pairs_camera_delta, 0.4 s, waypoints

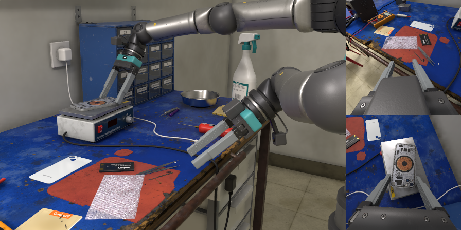R -188 -53 1123, -42 90 -14, -70 -21 68, 70. L 47 82 741, -78 62 9, -12 -29 95, 51. Camera 367, 1 -96 -29

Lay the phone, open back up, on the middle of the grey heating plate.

R: position x=-1 y=+2 z=+0 rotation rx=+0.1 ry=+0.0 rz=+0.0 grip=-10 | L: position x=+0 y=+0 z=+0
